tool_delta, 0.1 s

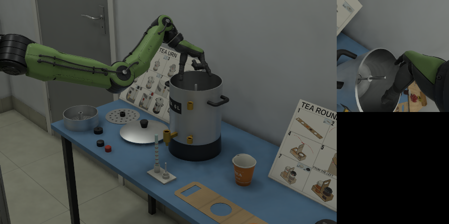R 96 719 1755, 15 88 -44, 94 0 33, 71, tips 15 -12 123, 15 106 124, 6 42 77, -10 40 66. Base. Camera 1026, 0 44 90, 100 1 0

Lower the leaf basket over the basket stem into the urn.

R500500500500500500501t500500500i500500500m500501497r500500500 B500500500
